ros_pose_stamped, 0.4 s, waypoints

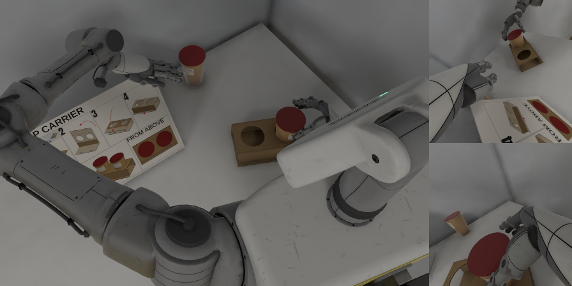R 462 -222 130, 42 73 -54, 87 -50 1, 104, tips 9 -11 133, 25 110 136, 6 112 135, -12 113 131. L 643 197 246, -4 5 -100, 0 100 5, 40, tips 30 -104 101, 29 -155 104, 5 -165 110, -19 -157 105. Base. Camera -51 238 1162, 45 -16 -88, -36 -93 -1
right_pose: {position: {x: 0.4619, y: -0.2216, z: 0.1303}, orientation: {x: -0.759, y: -0.441, z: -0.417, w: 0.237}}
right_gripper: {position: 0.1037}
right_thumb: {thumb_x: 0.0086, thumb_y: -0.0110, thumb_z: 0.1327}
right_index: {index_x: 0.0248, index_y: 0.1101, index_z: 0.1356}
right_middle: {middle_x: 0.0064, middle_y: 0.1121, middle_z: 0.1354}
right_ring: {ring_x: -0.0116, ring_y: 0.1127, ring_z: 0.1313}
left_pose: {position: {x: 0.6431, y: 0.1973, z: 0.2463}, orientation: {x: -0.001, y: -1.000, z: -0.023, w: 0.018}}
left_gripper: {position: 0.0395}
left_thumb: {thumb_x: 0.0304, thumb_y: -0.1044, thumb_z: 0.1008}
left_index: {index_x: 0.0288, index_y: -0.1548, index_z: 0.1044}
left_middle: {middle_x: 0.0047, middle_y: -0.1654, middle_z: 0.1099}
left_ring: {ring_x: -0.0188, ring_y: -0.1568, ring_z: 0.1049}
base: {forward: 0.0000, left: 0.0000, turn_left: 0.000}

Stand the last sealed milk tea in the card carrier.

right_pose: {position: {x: 0.4270, y: -0.2814, z: 0.1889}, orientation: {x: -0.758, y: -0.441, z: -0.417, w: 0.238}}
right_thumb: {thumb_x: 0.0083, thumb_y: -0.0105, thumb_z: 0.1328}
right_index: {index_x: 0.0248, index_y: 0.1116, index_z: 0.1354}
right_middle: {middle_x: 0.0065, middle_y: 0.1118, middle_z: 0.1356}
right_ring: {ring_x: -0.0115, ring_y: 0.1127, ring_z: 0.1313}
left_pose: {position: {x: 0.6425, y: 0.1963, z: 0.2469}, orientation: {x: -0.001, y: -1.000, z: -0.023, w: 0.018}}
left_gripper: {position: 0.0398}
left_thumb: {thumb_x: 0.0308, thumb_y: -0.1043, thumb_z: 0.1009}
left_index: {index_x: 0.0289, index_y: -0.1553, index_z: 0.1042}
left_middle: {middle_x: 0.0042, middle_y: -0.1659, middle_z: 0.1104}
base: {forward: 0.0000, left: 0.0002, turn_left: 0.000}
